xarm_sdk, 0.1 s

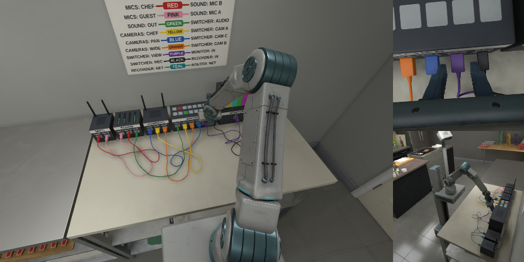R 650 -55 68, 43 -1 -90, 0 -100 1, 34. Base. Camera 1 135 738, 66 -13 -74, -20 -98 0
arm.set_servo_cartesian([650.4, -54.9, 68.4, 179.5, -25.8, 0.0])
arm.set_gripper_position(262)
base.move(0.0, 0.0, 0.0)

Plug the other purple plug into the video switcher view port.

arm.set_servo_cartesian([625.1, -64.1, 87.3, 179.6, -25.7, -0.1])
arm.set_gripper_position(324)
base.move(0.2, 0.0, 0.0)
